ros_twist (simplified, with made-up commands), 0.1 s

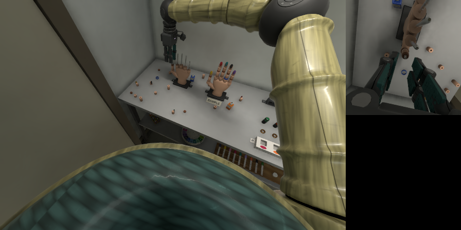R 767 338 929, 0 0 -100, -100 5 0, 30. Camera 115 29 1367, 51 23 -83, 41 -91 0

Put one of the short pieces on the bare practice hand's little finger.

twist: {linear: {x: 0.000, y: -0.009, z: 0.163}, angular: {x: 0.00, y: 0.00, z: 0.00}}
gripper: {position: 0.030}
